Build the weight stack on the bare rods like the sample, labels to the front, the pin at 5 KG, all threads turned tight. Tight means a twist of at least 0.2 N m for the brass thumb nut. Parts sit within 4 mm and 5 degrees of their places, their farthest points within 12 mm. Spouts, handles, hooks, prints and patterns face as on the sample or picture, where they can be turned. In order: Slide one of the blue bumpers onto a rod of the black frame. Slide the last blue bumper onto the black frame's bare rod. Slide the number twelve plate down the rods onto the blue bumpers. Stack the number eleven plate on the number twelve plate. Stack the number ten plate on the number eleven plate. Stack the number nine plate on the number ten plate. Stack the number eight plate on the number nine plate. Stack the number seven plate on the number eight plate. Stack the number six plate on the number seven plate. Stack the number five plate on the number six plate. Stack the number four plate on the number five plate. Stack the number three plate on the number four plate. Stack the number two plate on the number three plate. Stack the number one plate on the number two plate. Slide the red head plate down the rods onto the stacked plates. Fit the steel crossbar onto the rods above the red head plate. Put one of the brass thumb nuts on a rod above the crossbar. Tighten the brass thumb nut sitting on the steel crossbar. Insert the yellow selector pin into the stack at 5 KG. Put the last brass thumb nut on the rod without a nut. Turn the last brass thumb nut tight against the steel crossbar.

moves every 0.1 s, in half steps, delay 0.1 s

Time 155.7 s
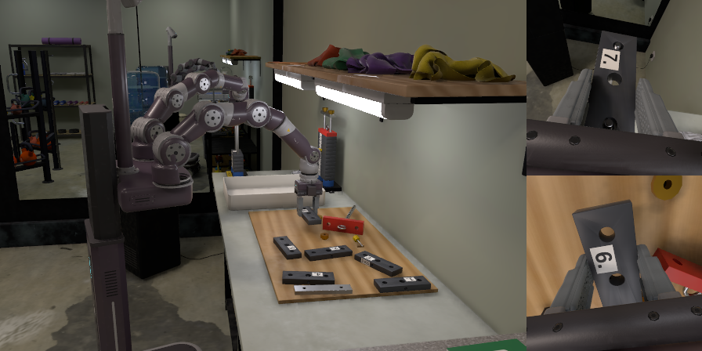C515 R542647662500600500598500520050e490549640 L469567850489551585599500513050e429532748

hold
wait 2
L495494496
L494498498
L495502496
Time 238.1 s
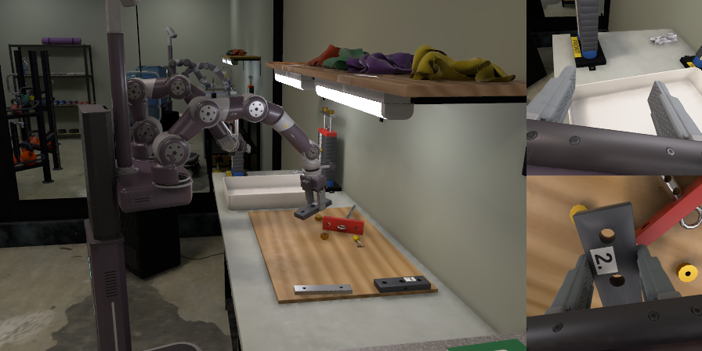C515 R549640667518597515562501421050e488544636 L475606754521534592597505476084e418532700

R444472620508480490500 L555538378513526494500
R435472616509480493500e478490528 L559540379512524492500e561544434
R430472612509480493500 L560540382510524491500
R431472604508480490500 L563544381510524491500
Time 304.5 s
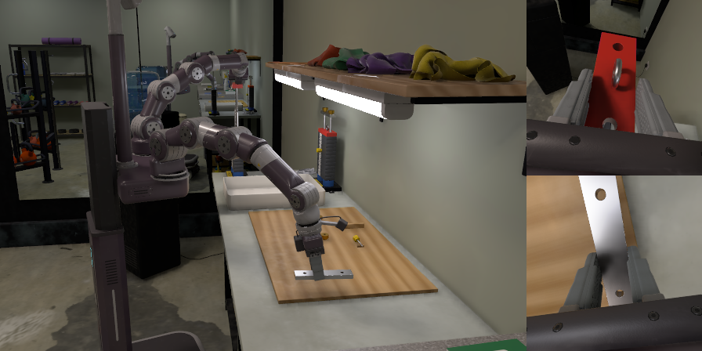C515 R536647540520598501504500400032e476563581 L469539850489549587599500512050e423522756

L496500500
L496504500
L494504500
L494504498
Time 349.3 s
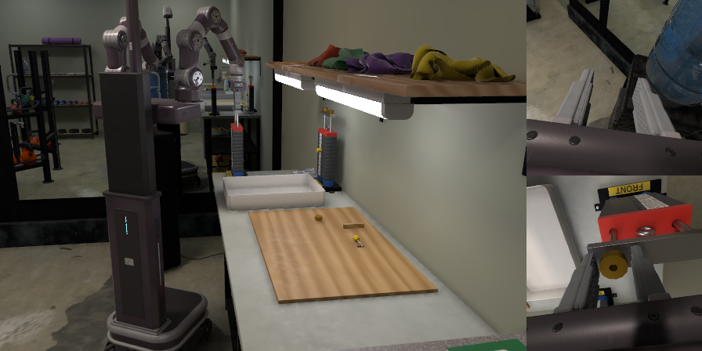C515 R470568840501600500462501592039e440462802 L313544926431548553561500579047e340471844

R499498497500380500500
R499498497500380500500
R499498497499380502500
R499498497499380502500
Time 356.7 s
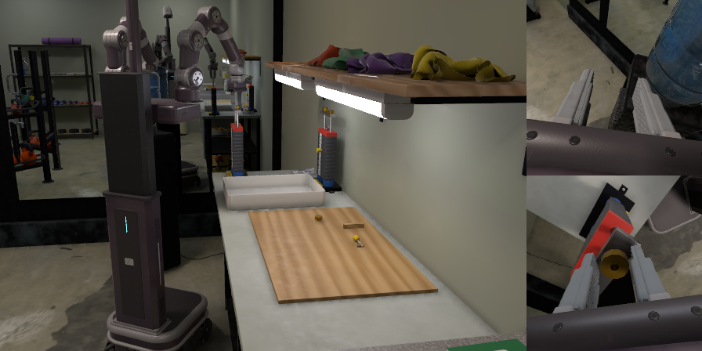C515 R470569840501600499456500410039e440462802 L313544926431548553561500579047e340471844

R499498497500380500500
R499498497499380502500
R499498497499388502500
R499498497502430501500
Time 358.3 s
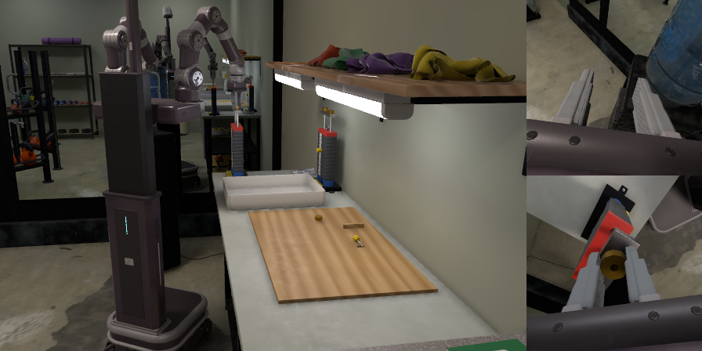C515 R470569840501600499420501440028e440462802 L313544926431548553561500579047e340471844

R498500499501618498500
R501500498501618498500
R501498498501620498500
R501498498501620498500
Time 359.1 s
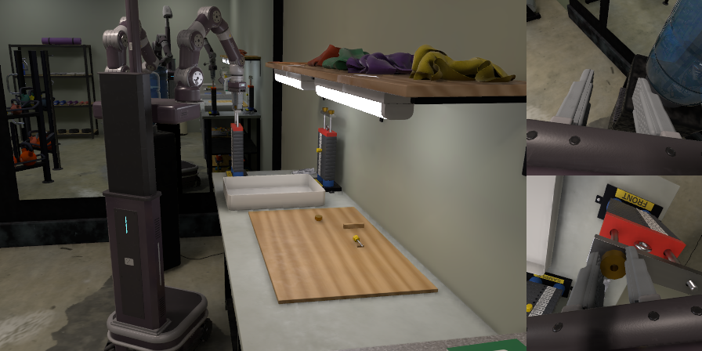C515 R470569840501600499456501590028e440462802 L313544926431548553561500579047e340471844

R499500497501620498500
R499500497501618498500
R499500497501618498500
R499500497501620498500
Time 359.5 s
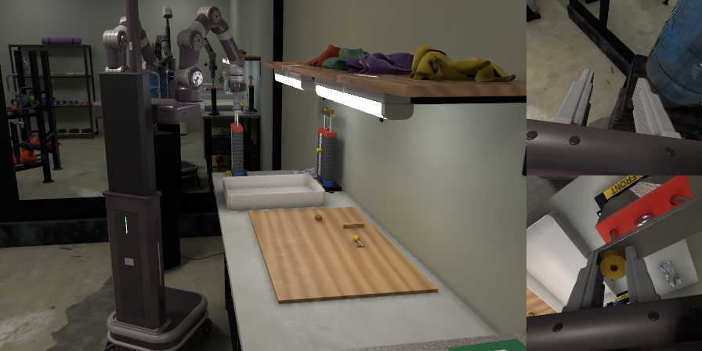C515 R470569840501600500541500591028e440462802 L313544926431548553561500579047e340471844

R499500497501620498500
R499500497501620498500
R499500497501618498500
R499498497501618498500
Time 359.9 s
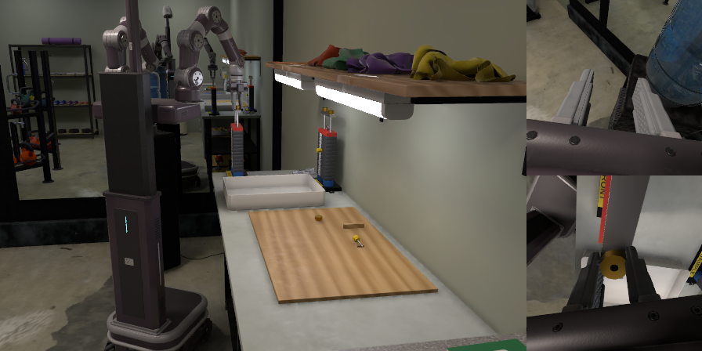C515 R470569840501600500596499527028e440462802 L313544926431548553561500579047e340471844

R499498497500612500500
R499498497500572500500
hold
R501498498501504498500
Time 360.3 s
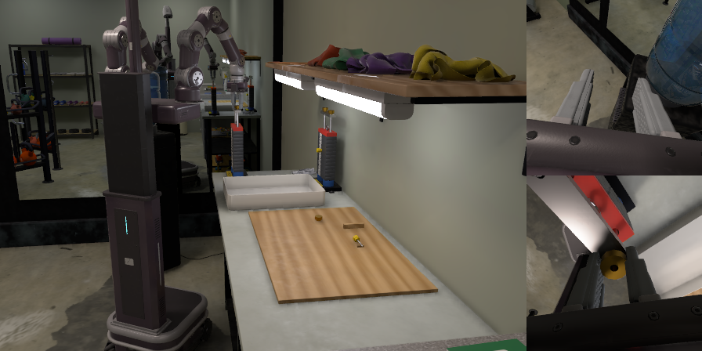C515 R470569840500600500593500464028e440462802 L313544926431548553561500579047e340471844

hold
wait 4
R501500498
hold
hold
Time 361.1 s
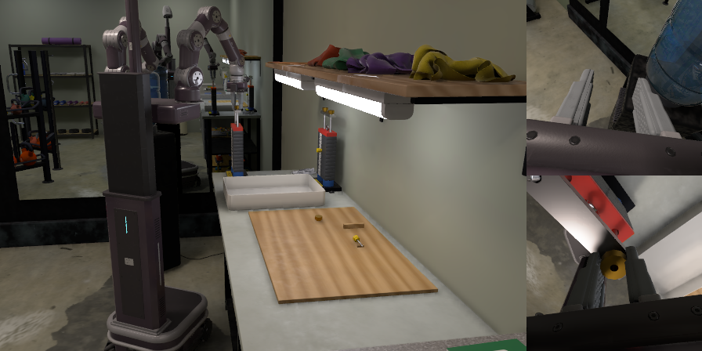C515 R470569840501600500593499463028e440462802 L312544926431548553561500579047e340471844

R501500498500454500511
R501500498500408500500
R501500498500390500500
R501498498499390502500
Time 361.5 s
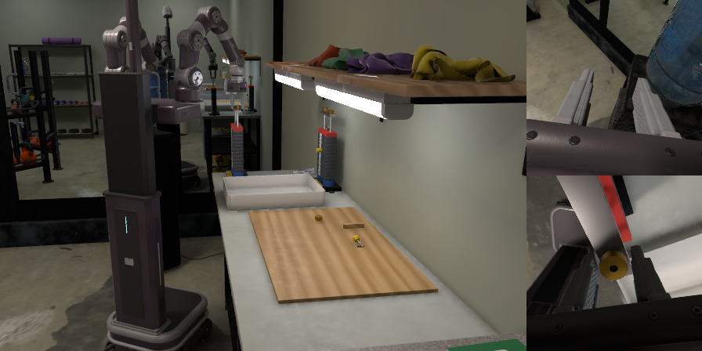C515 R470569840501600500599499515039e440462802 L313544926431548553561500579047e340471844

R499498497499390502500
R499498497500390500500
R499498497500390500500
R499498497499388502500
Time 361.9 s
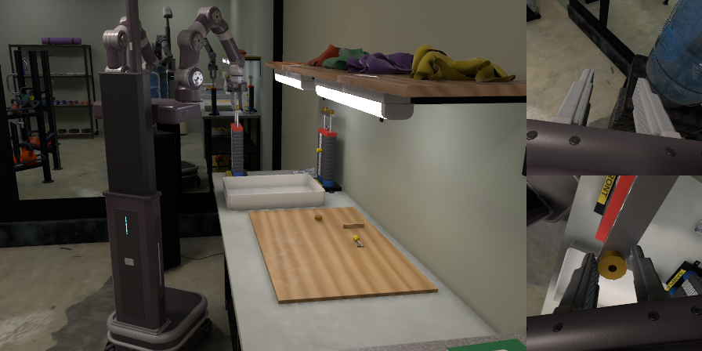C515 R470569840501600500557500582039e440462802 L313544926431548553561500579047e340471844

R499498497499388502500
R499498497500390500500
R499498497502390501500
R499498497499390502500
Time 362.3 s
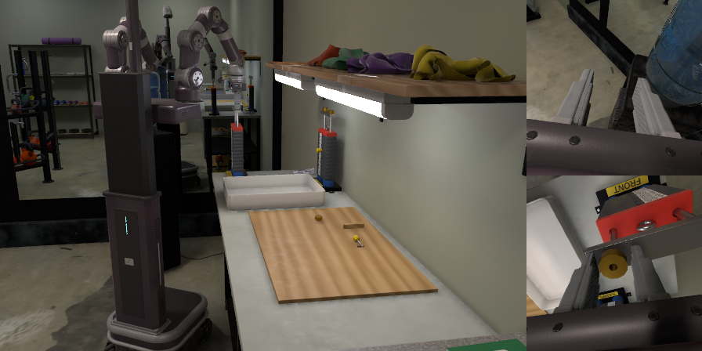C515 R470569840501600500479500598039e440462802 L313544926431548553561500579047e340471844

R499498497499390502500
R499500497499388502500
R499500497500388500500
R498498499500390500500
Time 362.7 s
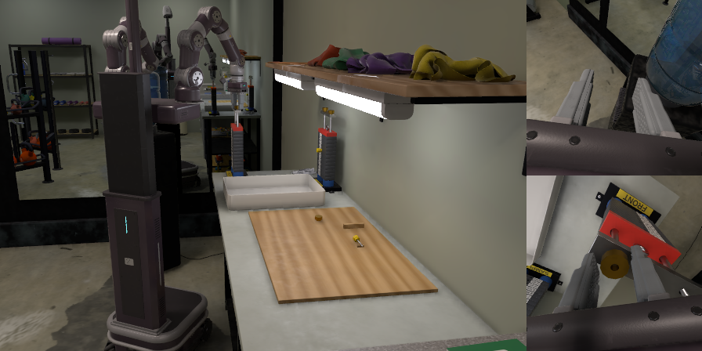C515 R470569840501600500414501551039e440462802 L313544926431548553561500579047e340471844

R499498497500390500500
R499498497499388502500
R499498497499390502500
R501498498500390500500
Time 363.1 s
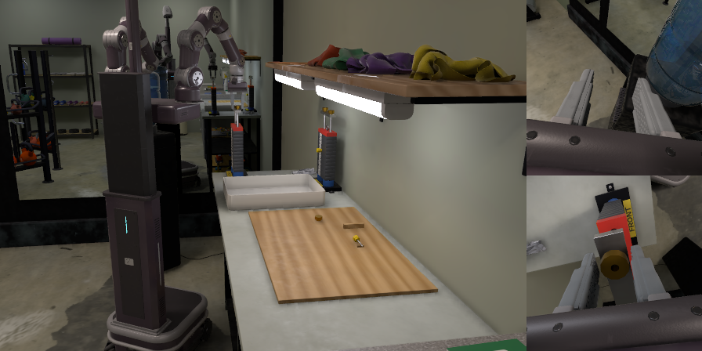C515 R470569840501600499404500473039e440462802 L313544926431548553561500579047e340471844

R501498498500388500500
R499498497499388502500
R499498497499390502500
R499498497502390501500
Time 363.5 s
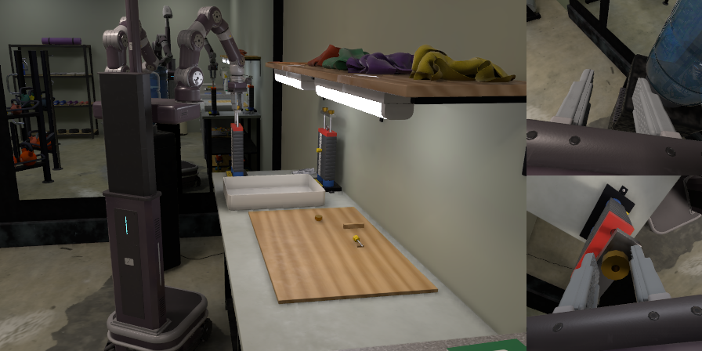C515 R470569840501600499454500411039e440462802 L313544926431548553561500579047e340471844

R499500497502390501500
R499500497500390500500
R499498497500388500500
R498498499499396502500
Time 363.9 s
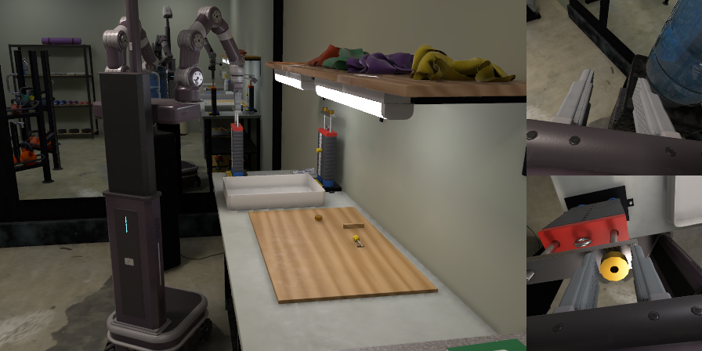C515 R470569840501600500534499406039e440462802 L313544926431548553561500579047e340471844

R499498497500434500500
R499498497500476500500
hold
hold
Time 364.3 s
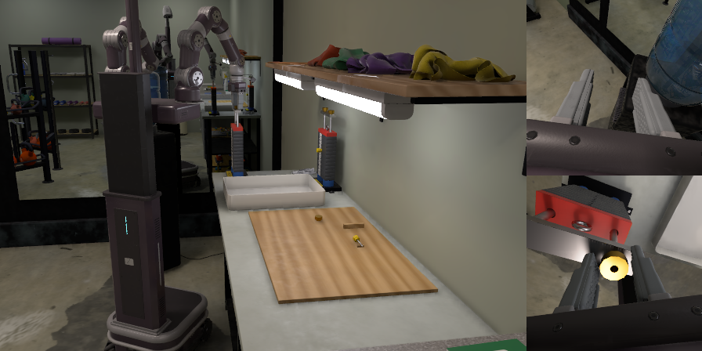C515 R470569840501600499560499420039e440462802 L313544926431548553561500579047e340471844

hold
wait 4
R499500497500548500487
R499500497501598498500
R499498497501618498500
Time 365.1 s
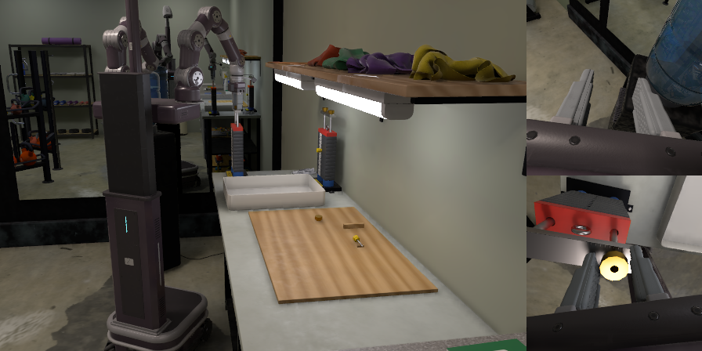C515 R470569840501600499539499408028e440462802 L313544926431548553561500579047e340471844

R499498497501620498500
R499498497501620498500
R498498499501618498496
R498498499500618500500
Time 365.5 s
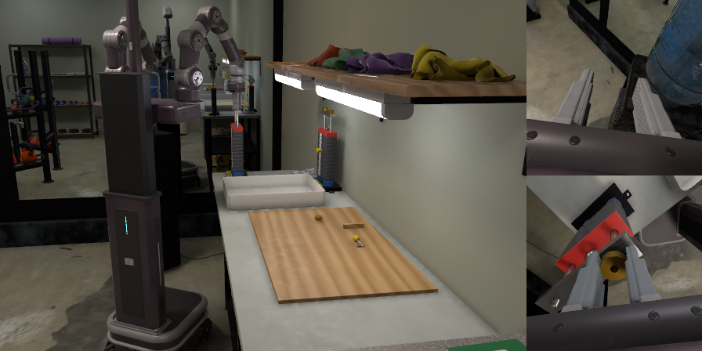C515 R470569840501600500445500417028e440462802 L313544926431548553561500579047e340471844

R498498499500620500500
R498498499501620498500
R500498500501618498500
R500498500501620498500
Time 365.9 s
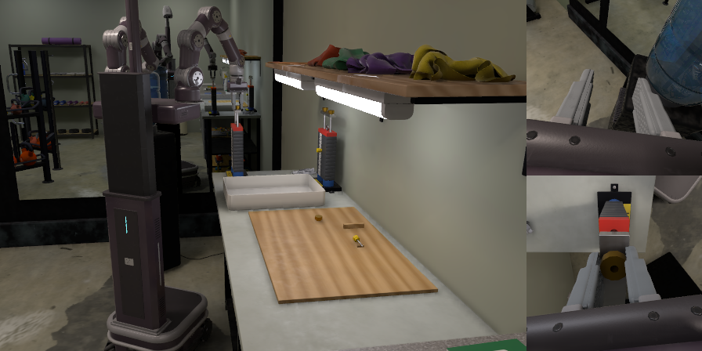C515 R470569840501600499401501489028e440462802 L313544926431548553561500579047e340471844

R500498500501620498500
R500498500501620498500
R500498500501620498500e496506494 Le500498500
R500498500501620498500
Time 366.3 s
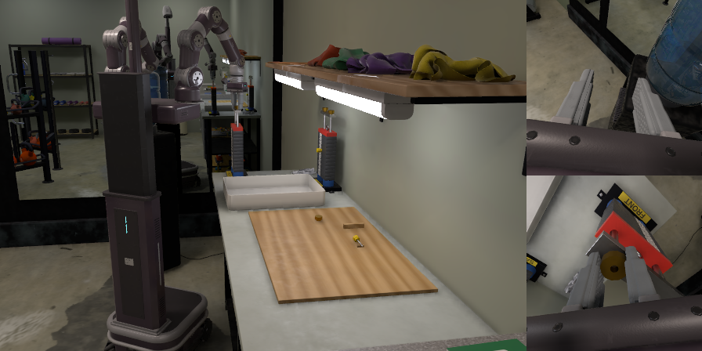C515 R470569840500600499429501570028e440463802 L313544926431548553561500579047e340470844

R501498498501618498500
R501498498501618496500
R501498498501620498500
R501498498501620498500
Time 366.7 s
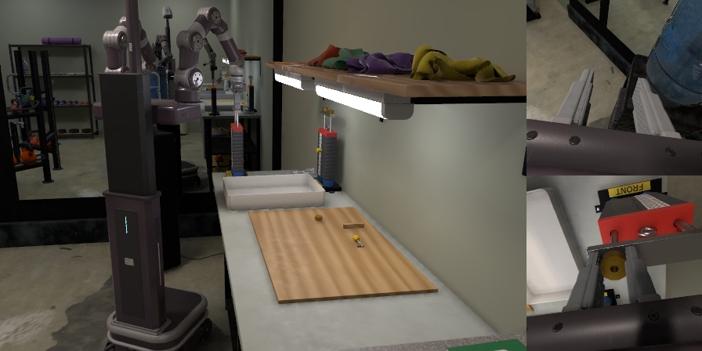C515 R470569840501600500508500600028e440463802 L312544926431548553561500579047e340470844

R501498498501620498500
R501498498501618498500
R501498498501618498500
R501500498501620498500
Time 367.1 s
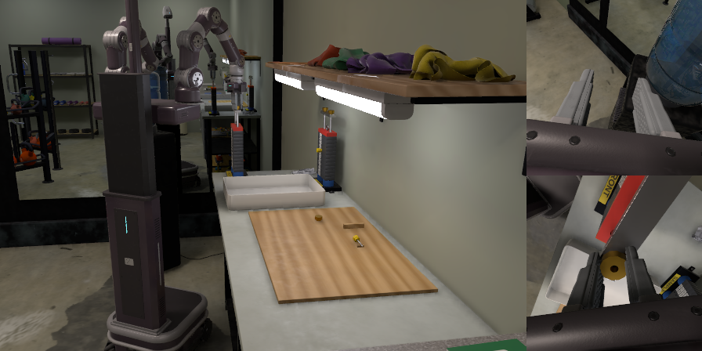C515 R470569840501600500582500558028e440463802 L312544926431548553561500579047e340470844

R501500498501620498500
R501500498501620498500
R501500498499612497500
R499498497499570497500
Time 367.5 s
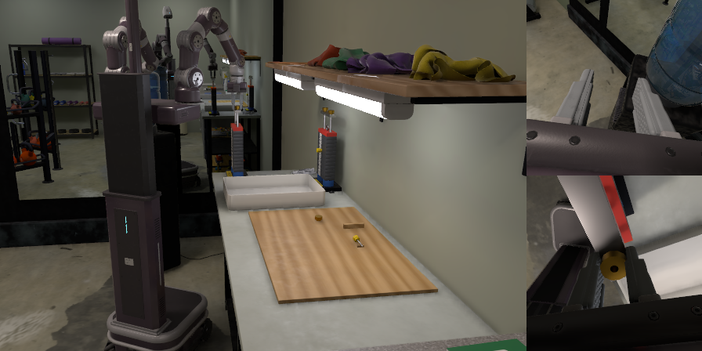C515 R470569840501600500597499475028e440463802 L312544926431548553561500579047e340470844

R499498497501526498500
hold
R499498497500500500500
hold
hold
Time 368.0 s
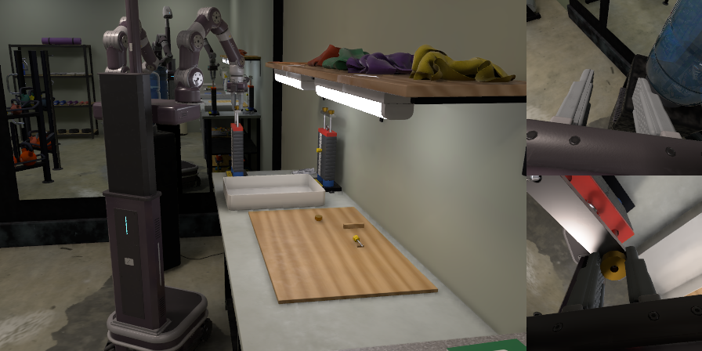C515 R470569840501600500593499464028e440463802 L313544926431548553561500579047e340470844

R499498497500452500511
R499498497500404500500
R499498497499384502500
R499500497499382502500
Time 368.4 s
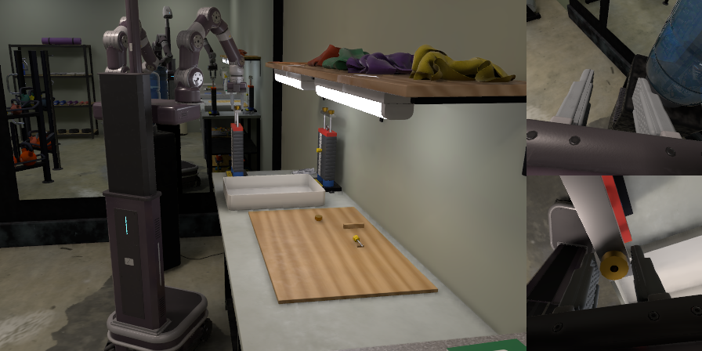C515 R470569840501600499598499519039e440463802 L313544926431548553561500579047e340470844

R499500497499382502500
R499500497499384502500
R499498497501384503500
R499498497502382501500
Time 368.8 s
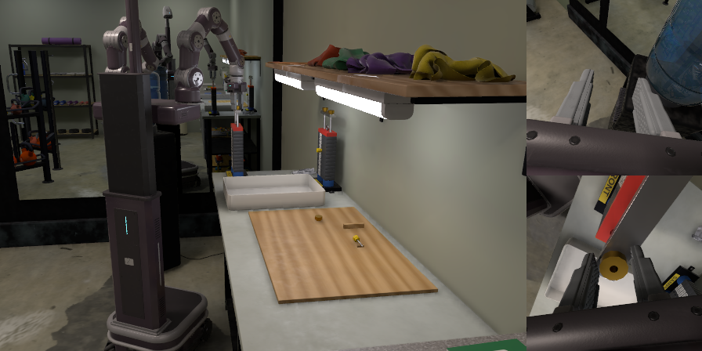C515 R470570840501600499558500581039e440463802 L313544926431548553561500579047e340470844

R499498497500382500500
R499498497499382502500
R501498498499384502500
R501498498500384500500
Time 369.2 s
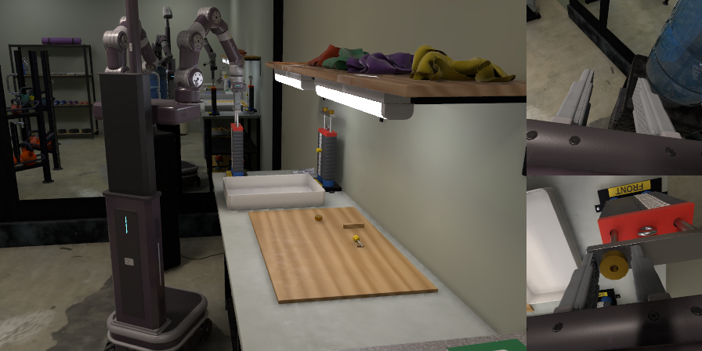C515 R470569840501600500465501594039e440463802 L312544926431548553561500579047e340470844

R499500497500382500500
R499500497499382502500
R499498497499384502500
R499498497500384500500
